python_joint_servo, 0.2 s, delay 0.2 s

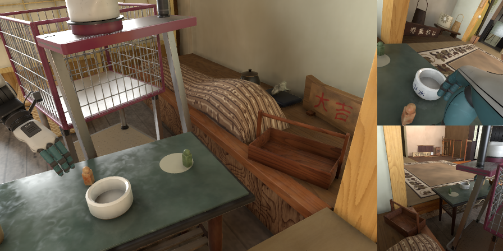R joints 65 75 -15 125 -77 -63 -4, 455 -373 572, 11 22 -97, 99 8 13, 55, tips 14 12 124, 21 82 126, 4 82 125, -12 83 122. Camera 1154 -532 1002, -65 59 -48, 69 72 -6
arm.servo_j([1.134, 1.304, -0.264, 2.175, -1.347, -1.096, -0.069])
arm.gripper.move(0.055)
arm.move_thumb(0.014, 0.012, 0.124)
arm.move_index(0.021, 0.082, 0.126)
arm.move_middle(0.004, 0.082, 0.125)
arm.move_ring(-0.012, 0.083, 0.122)

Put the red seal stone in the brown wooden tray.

arm.servo_j([1.065, 1.310, -0.294, 2.137, -1.522, -1.075, -0.163])
arm.move_thumb(0.015, 0.011, 0.124)
